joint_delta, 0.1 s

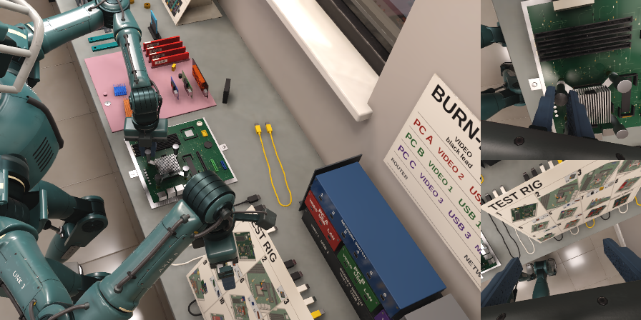R joints 121 65 -87 89 98 -113 27, 446 -401 362, 17 -1 -98, -4 -100 0, 110. L joints 93 29 -102 116 88 -79 164, 367 71 74, 0 0 -100, 98 -22 0, 17. Torso joints 318. Base. Camera 296 -757 1170, 23 55 -80, 96 -25 11

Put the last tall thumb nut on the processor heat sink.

L493499495498490505500483 B500500500
